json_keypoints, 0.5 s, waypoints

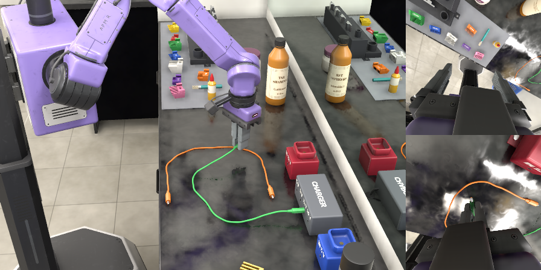R 445 -380 53, 0 1 -100, 23 -97 -1, 11. L 476 53 305, 0 0 -100, 0 -100 0, 94. Base. Camera -99 -1347 817, 34 76 -56, 91 -42 -1
{"right": {"points": [445.4, -380.9, 172.5, 441.7, -365.1, 52.6, 448.8, -395.2, 52.4]}, "left": {"points": [476.0, 53.0, 425.1, 476.1, -4.1, 305.1, 476.1, 109.9, 305.0]}, "base": [0.0, 0.0, 0.000]}

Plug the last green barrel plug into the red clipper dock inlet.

{"right": {"points": [480.1, -463.2, 160.1, 483.6, -453.5, 40.2, 477.0, -472.4, 40.1]}, "left": {"points": [476.2, 52.9, 424.9, 476.3, -4.1, 304.9, 476.3, 109.9, 304.9]}, "base": [-0.1, 0.0, 0.000]}
